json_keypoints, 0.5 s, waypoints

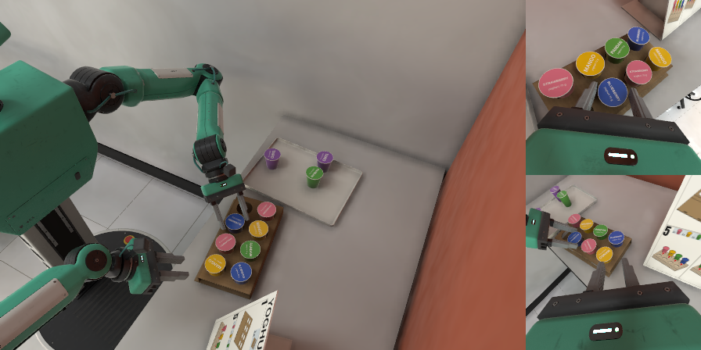R 516 40 155, 44 63 -64, 82 -58 0, 32. L 500 259 60, 62 -37 -69, -51 -86 0, 60. Base. Camera 912 -195 982, -37 53 -77, 83 56 -1
{"right": {"points": [463.2, -34.9, 231.4, 495.3, 55.3, 154.6, 537.6, 25.6, 154.7]}, "left": {"points": [424.7, 303.9, 142.8, 479.2, 224.8, 60.4, 520.2, 294.0, 60.3]}, "base": [0.0, 0.0, 0.000]}

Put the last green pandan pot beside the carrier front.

{"right": {"points": [463.3, -34.8, 231.4, 495.4, 55.4, 154.6, 537.7, 25.6, 154.7]}, "left": {"points": [417.5, 321.7, 183.5, 468.7, 238.6, 101.1, 514.5, 313.1, 100.9]}}
